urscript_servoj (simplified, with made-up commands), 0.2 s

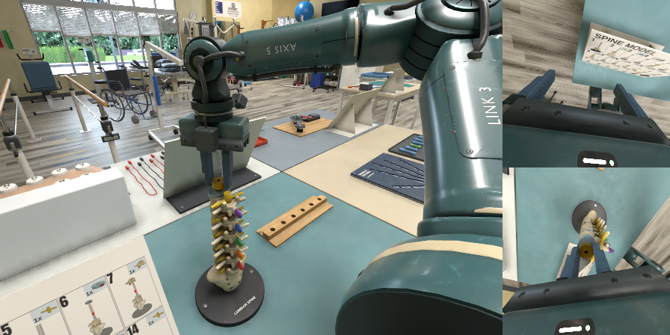R joints -31 137 40 102 -52 82 92, 432 -265 313, 0 0 -100, -82 -57 0, 25. L joints 147 61 -116 108 -57 106 -135, 361 299 380, 0 0 -100, 0 -100 0, 110. Torso joints 325. Base. Head -41 28. Camera 98 -60 542, 67 -58 -46, -65 -76 0
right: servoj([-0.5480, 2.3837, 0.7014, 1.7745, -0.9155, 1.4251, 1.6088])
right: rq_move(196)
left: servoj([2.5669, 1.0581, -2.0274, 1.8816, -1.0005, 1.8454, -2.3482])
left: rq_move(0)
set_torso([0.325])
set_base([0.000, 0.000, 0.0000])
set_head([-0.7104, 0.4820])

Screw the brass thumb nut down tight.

right: servoj([-0.5401, 2.3925, 0.6838, 1.7735, -0.9072, 1.4097, 2.1075])
right: rq_move(209)
left: servoj([2.5654, 1.0580, -2.0282, 1.8823, -1.0017, 1.8435, -2.3484])
set_torso([0.326])
set_head([-0.7114, 0.4828])
